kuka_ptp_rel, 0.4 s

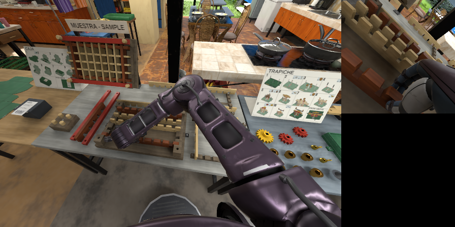R joints 90 -7 -121 97 56 -80 132, 435 111 69, -3 1 -100, 96 -27 -3, 16, tips 12 24 105, 19 53 106, 5 53 105, -9 36 47, -18 35 43. Torso joints 707. Base. Camera 128 -10 604, 64 -8 -76, -12 -99 0

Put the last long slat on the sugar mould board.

PTP_REL {A1 4.66, A2 2.46, A3 1.86, A4 4.00, A5 3.10, A6 -0.53, A7 -0.88}
GRIP(24.7)
SET_thumb({thumb_x -0.1, thumb_y -1.4, thumb_z -0.1})
SET_index({index_x 0.3, index_y 2.0, index_z -0.5})
SET_middle({middle_x 0.0, middle_y 1.6, middle_z 0.1})
SET_ring({ring_x 0.3, ring_y -1.8, ring_z 6.6})
SET_little({little_x -0.4, little_y -1.6, little_z 5.3})
